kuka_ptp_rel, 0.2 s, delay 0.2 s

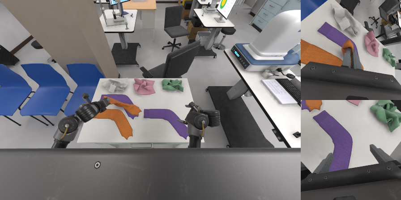R joints -2 -9 4 125 75 -107 -136, 413 -227 916, 49 38 -79, 80 -56 22, 110. L joints -6 30 -6 125 -32 -58 81, 492 298 962, 77 -9 -64, 20 -91 37, 5. Torso joints 872. Base. Camera 119 0 1553, 53 0 -85, 0 -100 0

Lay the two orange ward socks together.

L: PTP_REL {A1 3.05, A2 3.22, A3 -1.42, A4 -3.36, A5 -9.14, A6 0.90, A7 5.19}
L: GRIP(7.0)
